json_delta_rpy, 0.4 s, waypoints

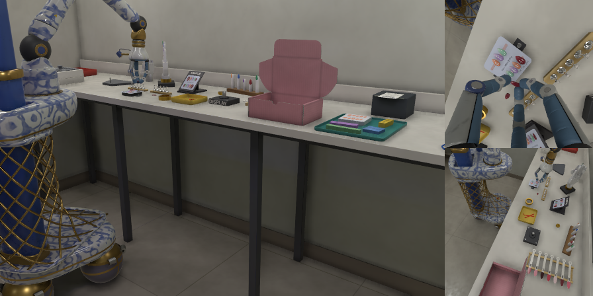R 425 -251 864, -10 2 -99, 94 -32 -10, 12, tips 0 -24 147, 8 5 148, -8 5 147. Base. Camera -1387 -1100 1153, 92 23 -30, 24 -97 -1

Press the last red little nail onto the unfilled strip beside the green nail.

{"arm": {"position": {"x": -26.7, "y": 45.5, "z": -11.3}, "rotation": {"roll": -0.8, "pitch": -4.6, "yaw": -4.6}, "grip": 0.07, "thumb": {"thumb_x": 0.0, "thumb_y": 1.8, "thumb_z": -0.6}, "index": {"index_x": -1.0, "index_y": -1.0, "index_z": -1.0}, "middle": {"middle_x": -0.1, "middle_y": -0.6, "middle_z": -0.5}}, "base": {"forward": 0.4, "left": -0.4, "turn_left": 0.0}}
